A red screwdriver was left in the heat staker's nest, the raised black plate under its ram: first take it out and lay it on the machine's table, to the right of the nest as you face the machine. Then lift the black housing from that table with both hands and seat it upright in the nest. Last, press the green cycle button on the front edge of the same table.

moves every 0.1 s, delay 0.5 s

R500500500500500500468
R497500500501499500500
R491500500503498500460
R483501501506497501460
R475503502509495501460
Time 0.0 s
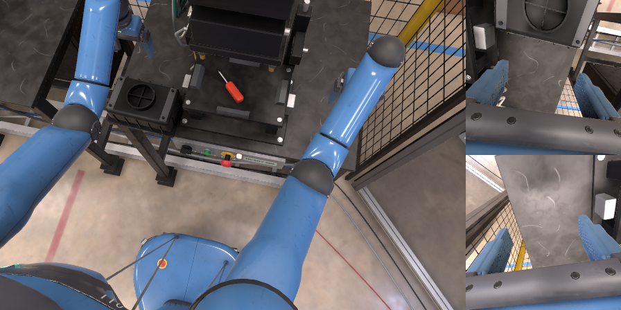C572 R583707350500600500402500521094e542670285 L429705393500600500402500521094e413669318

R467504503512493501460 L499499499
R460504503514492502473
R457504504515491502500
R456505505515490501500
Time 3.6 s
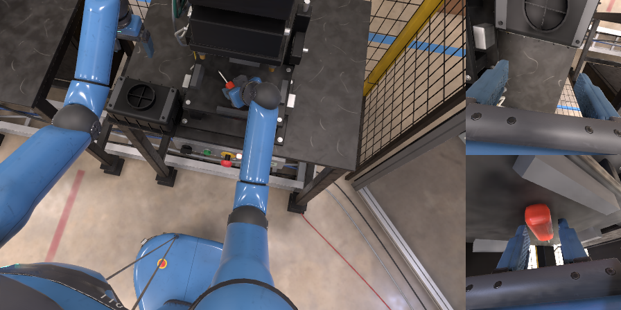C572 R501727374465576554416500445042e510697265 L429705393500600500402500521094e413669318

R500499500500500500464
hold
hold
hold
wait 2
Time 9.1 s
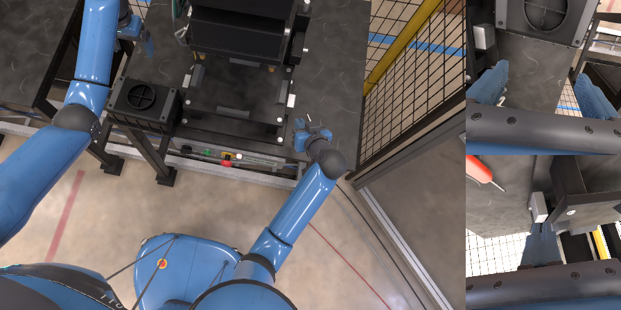C572 R547723343484565575401491486000e514706238 L429705393500600500402500521094e413669318

R449505500500498503500 L492507495504501497460
R449507501500498503500 L485512490506502494460
R449508501500497503500 L478516486508502492460
R449509501500497503500 L472521482511503491460
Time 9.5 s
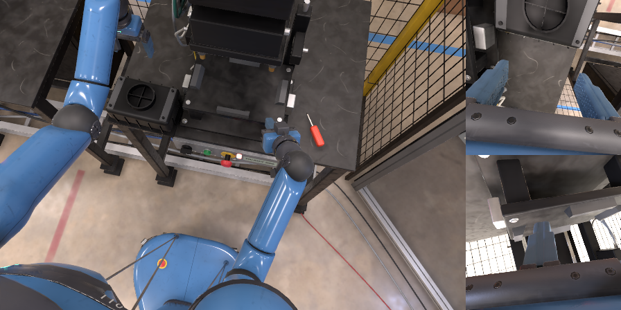C572 R525722343479562576402486485000e506707229 L429705393500600500402500521094e413669318

R450509503500498503500 L470524480512503490460
R451509504 L469525479513503489468
R451510506501499502500 L469525479513504489500
R452509509501501503500 L469525478513503490500
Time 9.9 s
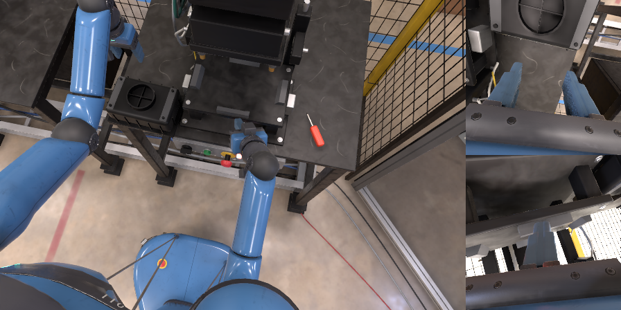C572 R502724344475561575403482483000e503707223 L424709389507600507403505523053e409676313

R454508511501503504500 L469524479514503490500
R460506513502504503500 L472521482512503491500
R467504514503505503500 L477517485510502493500
R478501512503504502500 L484513489508501495500
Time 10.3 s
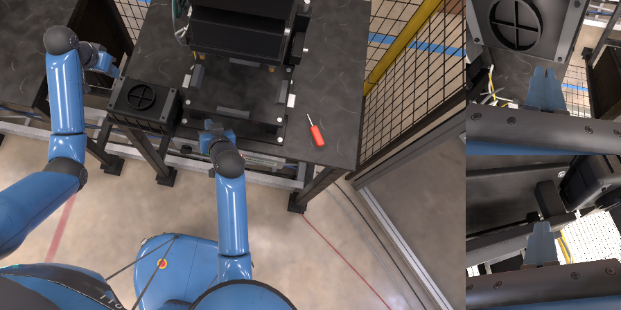C572 R479729345471560574404479480000e503707223 L410719381523594525406515529000e399693295

R487500509502503501500 L490508492505501497500
R495500505501502501500 L495503496
R499500501 L499501499
hold
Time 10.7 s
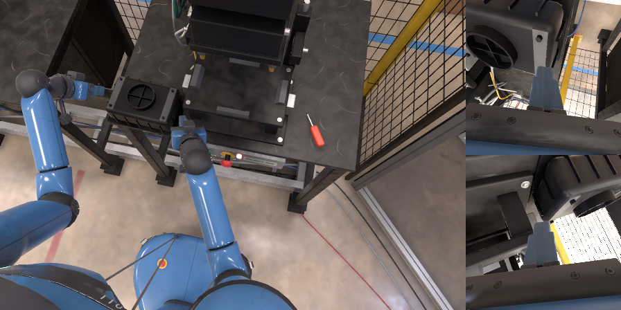C572 R460732351472557577405475485000e501707229 L397729372538583541410522537000e392702275

hold
R500507500 L500508500
R499516500 L500516500
R499523500 L501524499
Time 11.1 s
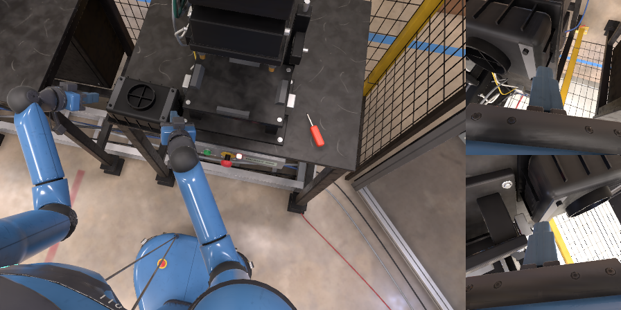C572 R455732354475554580404473488000e499707233 L393732369541579546411524540000e391704268

R499527500 L502527500
R499525500 L502524500
R498519500 L501519499
R496510501 L504510498
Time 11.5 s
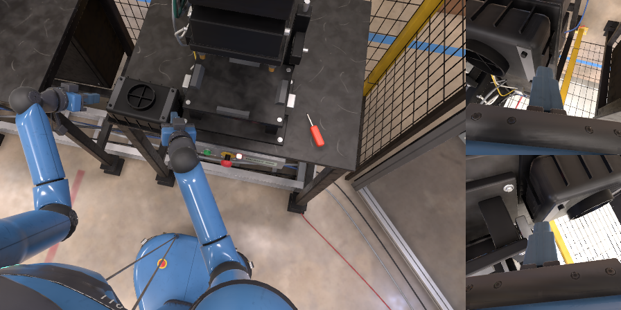C572 R455735354475554580404473488000e499707233 L393735369541579545411523540000e391704268

R493502502 L507502498
R490498502 L509498498
R489498502 L511498497500500499500
R490498502 L512499496
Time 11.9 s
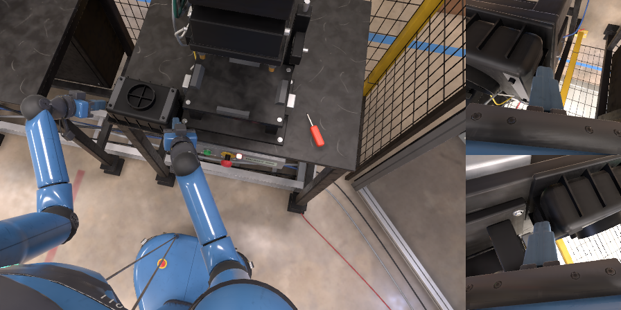C572 R454746354475554580404473488000e499707233 L394746369541579545411524540000e392705266

hold
hold
R490498502500498502500
hold
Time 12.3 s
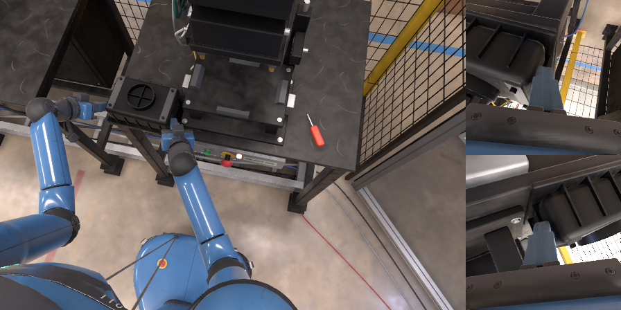C572 R452747355476555580404474489000e498706235 L396747369540579546411522539000e392705265

R490497502 L510500497
R490495502 L509498497
R489492502 L508495498
R487485503 L506489498
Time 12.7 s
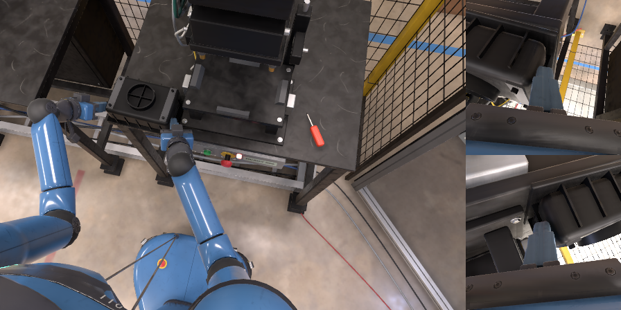C572 R452747355477555580404475490000e498706235 L396747369539579547410521538000e393705264

R485478504501497502500 L504482497
R485469505501496502500 L503473497500501497500
R485461505 L504467498
R487455505 L506461498500501497500
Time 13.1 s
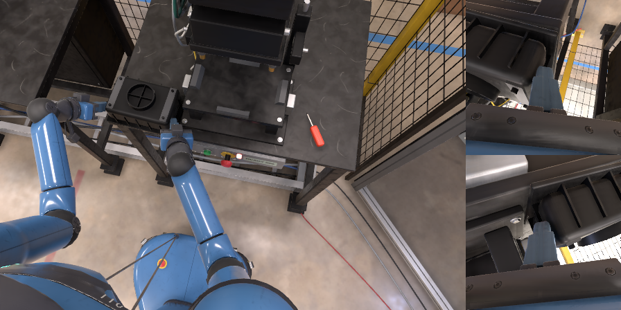C572 R452747355477555580404475490000e498706235 L396746369539580547410521538000e393705264

R489453504501496502500 L508457497
R493453503 L513456497
R499455503501496503500 L519458497499502497500
R509461502 L529465497500501497500
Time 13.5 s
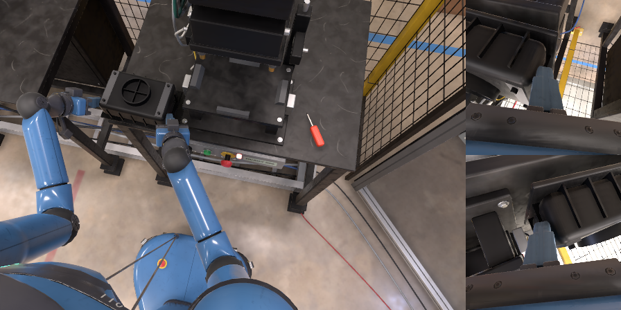C572 R450738355476556580404475489000e497706236 L394737369538580547409521537000e392705265

R520468502 L539472497
R530479500 L549481496
R538486499501497502500 L557488495
R542492497 L561494493
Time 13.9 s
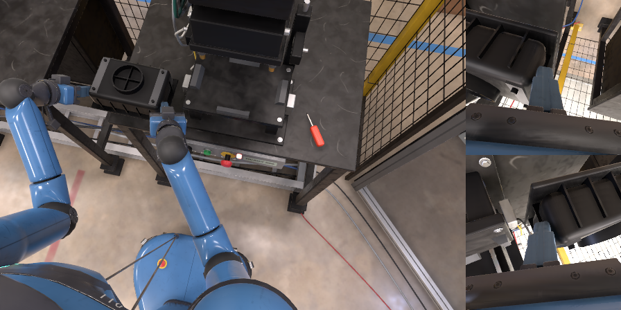C572 R450719356475556579404475488000e496706238 L394718368537580548409521535000e391704269

R542494495 L562496491
R542497494501497502500 L561498490
R542498494 L561499489
R542499493 L561499489
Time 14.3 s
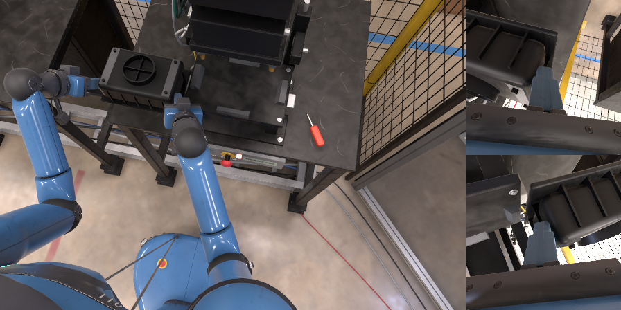C572 R464708356474556579404474487000e498706239 L408708368536580548408521534000e394703272

R542498493 L561499490
R542499494 L562499490
R542499495 L561498490
R539499498 L558498493
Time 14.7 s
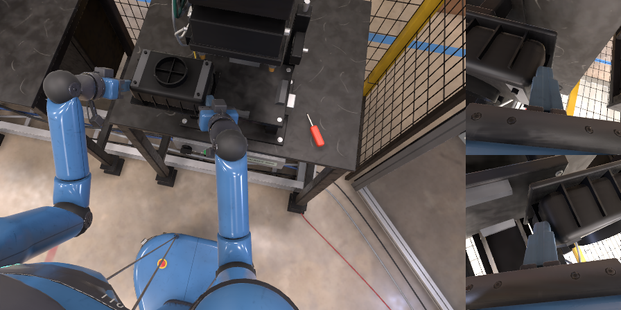C572 R487707353474556579404474486000e503707235 L430707365536580548408521534000e400704270

R535500502 L554499498
R527501510 L546500507
R518502519 L537500515
R508502525 L527501520
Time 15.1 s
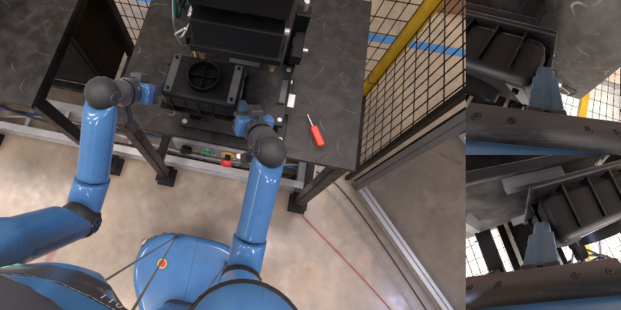C572 R510707350474556579404474487000e505707233 L453707361536580548408521534000e406703270

R501502526 L520501521
R496501521 L516499516
R494500513 L513498509
R492498506 L511497502
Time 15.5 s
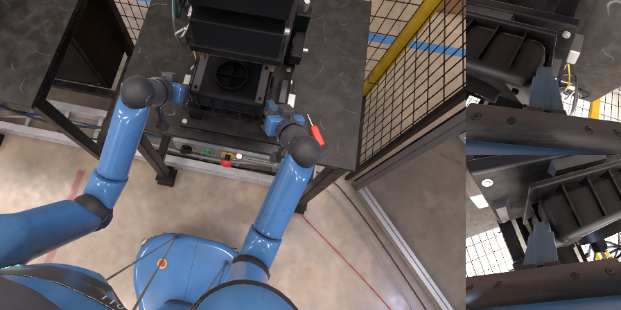C572 R528708352474556579404474486000e510706238 L471708364536580548408521534000e414701274

L510497498500502497500
hold
R490499501
hold
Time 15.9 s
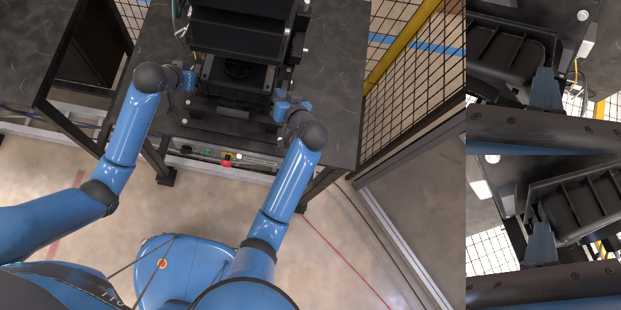C572 R532709361474556579404474487000e515704246 L476709373536580548408521534000e418697281

R490500502
R490503501 L510501496
R490506500 L510505496
R490510499 L510509495
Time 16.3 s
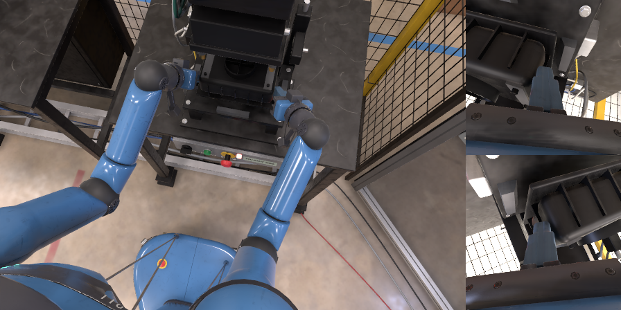C572 R533709362474556579404474487000e515703248 L476709374536580548408521534000e419697282

R490513500 L510511495
R490513500 L509511496
R490511501 L509509497
R490508501 L510506497
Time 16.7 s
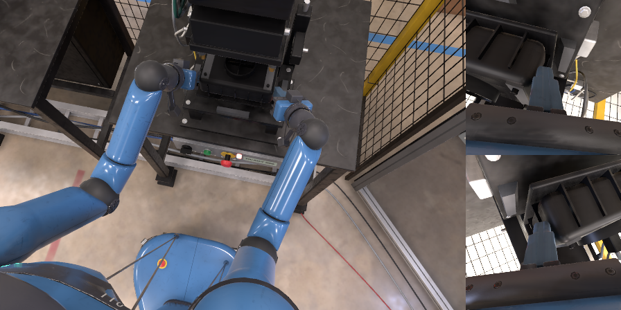C572 R533710362474556579404474487000e515703247 L476710374536580548408521534000e419697282

R491506501 L509504497
R493503500 L507502497
R497501500 L503502498
R503500499 L497500499
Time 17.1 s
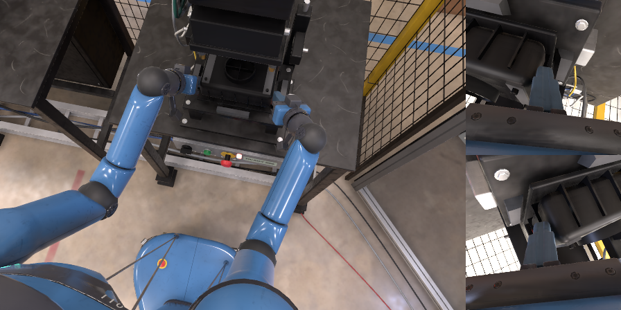C572 R533716361474556579404474487000e514704246 L476716373536580548408521534000e418698280

R509499497 L491499501499502498500
R508499497 L491499501
R503499498
hold
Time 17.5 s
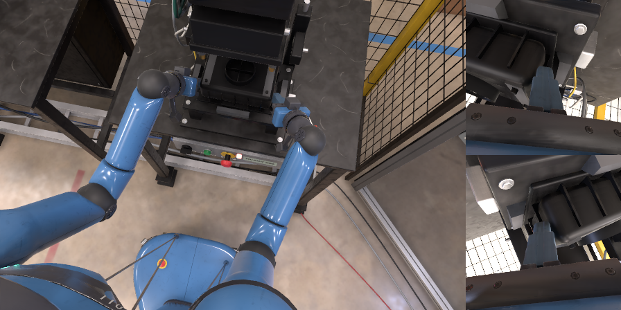C572 R533717361474555579404474486000e514704245 L476717373537579549409522535000e417698279

R500499500
R500499499
R500499495 L498499496
R501499489 L496499490
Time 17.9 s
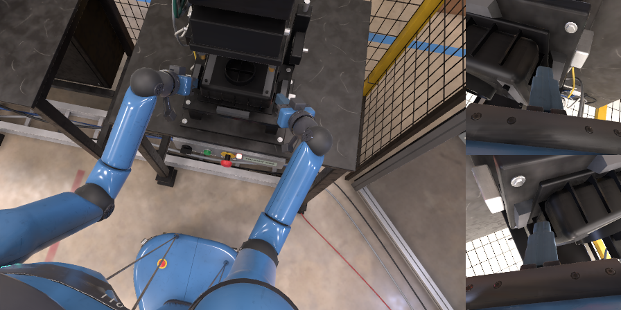C572 R536717361471555579405473484000e515704246 L473717374540579547410524536000e415699279

R502498479 L493501481499499501500
R503497470 L491504473499499503500
R504496460 L492511466499498504500
R504496454 L494520462498497505500
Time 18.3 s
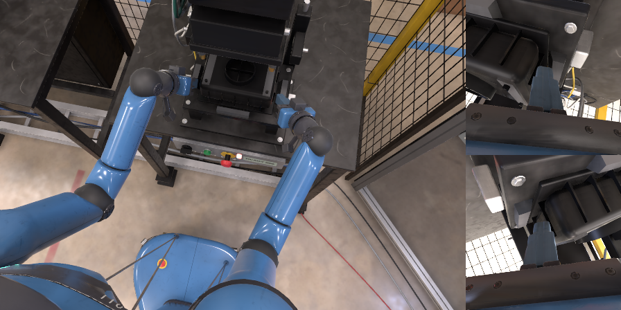C572 R536717360471555579405473484000e515704246 L473717373540579547410524536000e415699279

R505497456 L497529462497497506500
R505497462500500500540 L500536465497497507500
R503498473500500500540 L504541469498497507500
R502499484500500500540 L506543472498497506500
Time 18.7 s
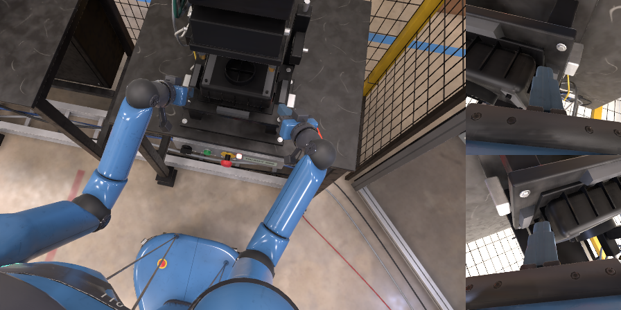C572 R537716350471555579405473484000e513705240 L470719364537580547409522535000e413702273

R502500493500500500540 L507545475498497505500
R500501498500500500540 L507545476498497505500
R500500500500500500540 L508545476498498505500
R500499500500500500540 L508545477498498504500
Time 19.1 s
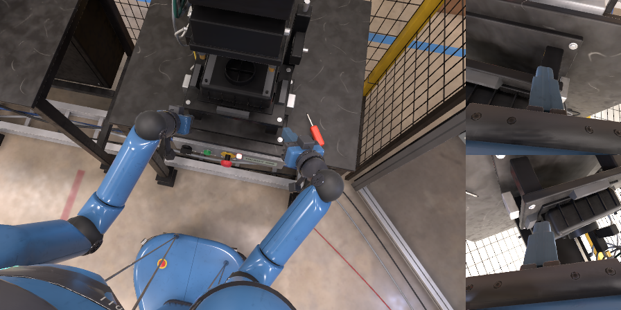C572 R539715331472554579405473485000e507707228 L469733348527585545406514530000e408705260

R500500500500500500540 L508543481498498504500
R500500500500500500540 L508539485498498504500
R500500500500500500526 L508531491
L506522496499499501500
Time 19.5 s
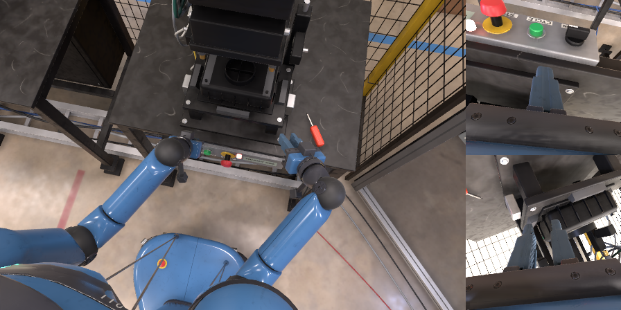C572 R539715328472554579405473485031e505707225 L472753336517588544403506525000e406707254

L504512501499499501500
L502505503
hold
L500499501
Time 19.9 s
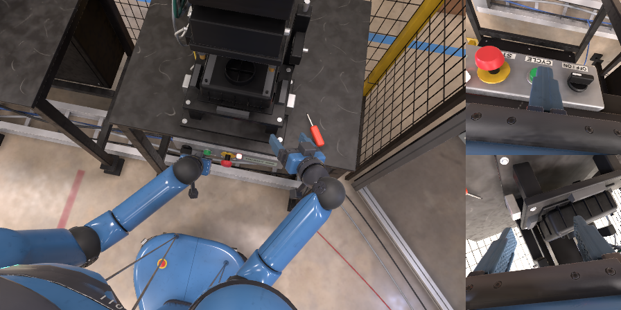C572 R539715328472554579405473485089e505707225 L475771328510590542402501522000e408706254

hold
hold
L501500503
L501500507
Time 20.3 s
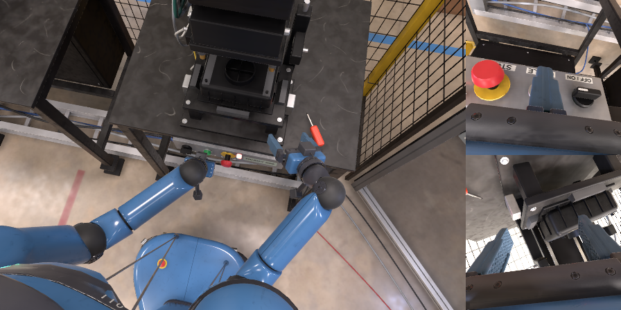C572 R539715328472554579405473485093e505707225 L477776329509591541402500521000e411706256

L502500509
L502500510
L502499510
L501499508
L501499505
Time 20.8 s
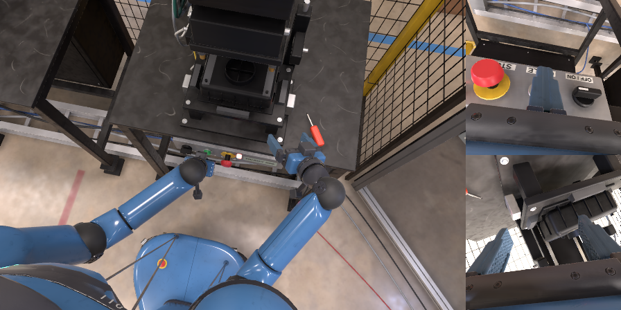C572 R539715328472554579405473485093e505707225 L477776330509591541402500521000e411706256

L501499504
L500499499
L498498493
R500500500 L496496482
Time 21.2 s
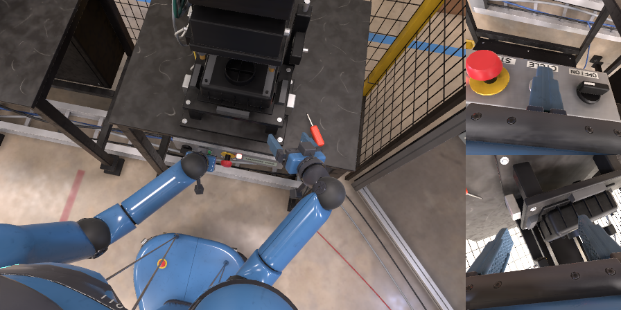C572 R539715328472554579405473485093e505707225 L478776334509591541402500521000e414705259

L494496472
L493496468
R499499499 L494496469500500500540
L495497476500500500540
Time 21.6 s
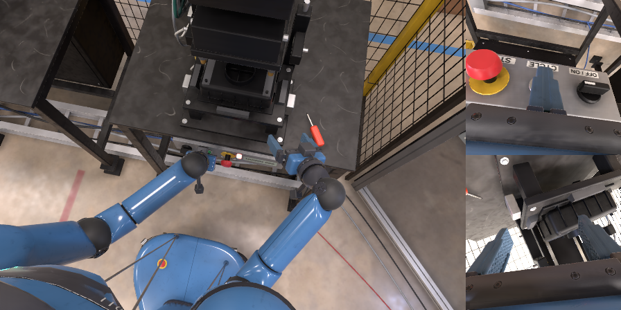C572 R539715328472554579405473485093e505707225 L478776333509591541402500521000e414705259

L497498486500500500540
R501500501 L499499494500500500540
L500500498500500500540
L500500500500500500540
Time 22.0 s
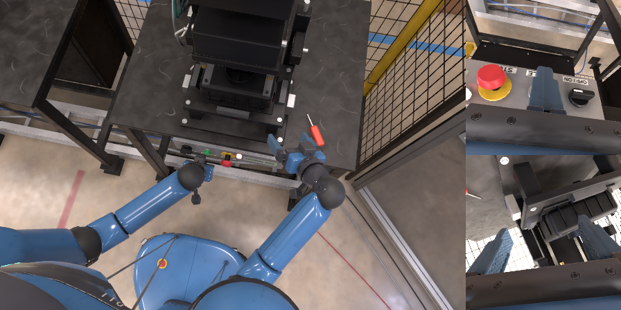C572 R539715328472554579405473485093e505707225 L476775323509591541402500521000e407707252

L500500500500500500540
L500500500500500500540
L499500500500500500535
hold
